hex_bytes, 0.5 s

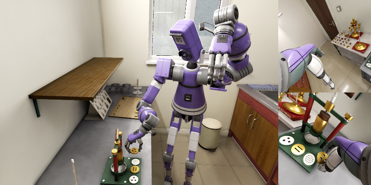R -27 716 806, -2 100 -3, -99 -2 -11, 44, tips 16 16 124, 24 75 126, 7 75 125, -10 43 56. L 269 163 587, 0 100 0, 39 0 92, 96, tips 15 12 123, 21 -106 124, 4 -106 125, -13 -107 122. Base. Camera 783, 0 38 93, 100 0 0

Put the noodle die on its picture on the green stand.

DD28318338047BD600B1B800800800800800800800800800800800800800800800800800800000800800800800800800800800800800800800800800800
